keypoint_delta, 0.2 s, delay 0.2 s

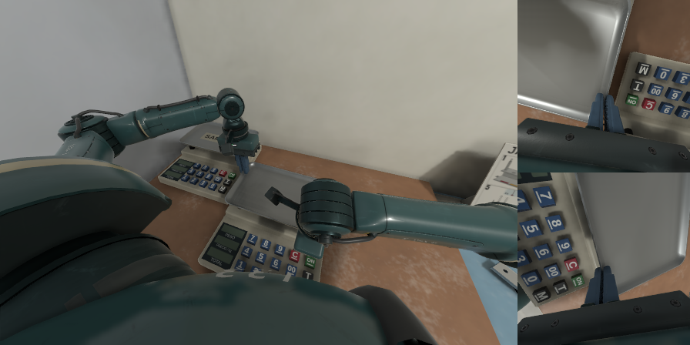R 116 383 196, 14 93 32, 35 -35 87, 2. L -47 379 406, 11 99 -4, -92 12 37, 4. Base. Camera 495, 0 70 72, 100 0 0

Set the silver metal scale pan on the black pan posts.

R499501500496507483508492518 L501500499481503509515499495 B500500500
